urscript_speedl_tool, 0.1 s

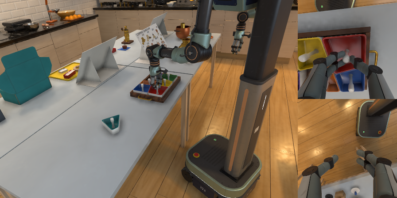R 602 514 1412, 0 100 0, -72 0 -70, 44, tips 0 -31 145, 12 30 147, -12 30 146. L 7 613 1131, 2 100 2, -56 3 -83, 8, tips 0 13 145, 12 -13 147, -12 -12 146. Base. Camera 686, -4 53 85, 100 7 0

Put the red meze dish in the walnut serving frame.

speedl(in_tool([0.000, 0.000, 0.000, 0.00, 0.00, 0.00]), a=5) # right
rq_move(164) # right
set_thumb([0.000, 0.000, 0.000]) # right
set_index([0.000, 0.000, 0.000]) # right
set_middle([0.000, 0.000, 0.000]) # right
speedl(in_tool([-0.004, 0.002, 0.011, 0.00, 0.00, 0.00]), a=5) # left
rq_move(255) # left
set_thumb([0.000, 0.011, 0.009]) # left
set_index([0.000, -0.020, 0.009]) # left
set_middle([0.000, -0.010, 0.000]) # left
set_base([0.000, 0.000, 0.00])
